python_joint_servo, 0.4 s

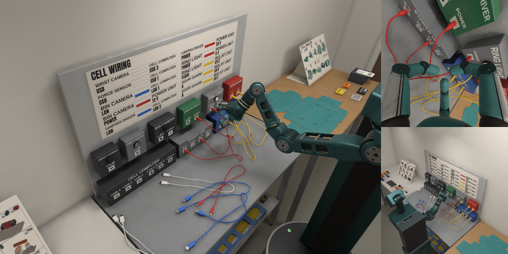R joints 89 57 83 36 -114 74, 143 -631 199, -3 -67 -74, -88 -33 33, 24, tips 0 -20 136, 17 10 137, -18 10 136. Torso joints 535. Base. Camera 1029 17 976, -57 -56 -61, -70 71 1
arm.servo_j([1.555, 1.002, 1.451, 0.631, -1.993, 1.286])
arm.gripper.move(0.024)
arm.move_thumb(0.000, -0.020, 0.136)
arm.move_index(0.017, 0.010, 0.137)
arm.move_middle(-0.018, 0.010, 0.136)
torso.move(0.535)
base.move(0.000, 0.000, 0.000)

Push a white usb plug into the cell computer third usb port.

arm.servo_j([1.561, 0.892, 1.668, 0.663, -1.982, 1.350])
arm.move_index(0.017, 0.010, 0.136)
arm.move_middle(-0.017, 0.011, 0.137)
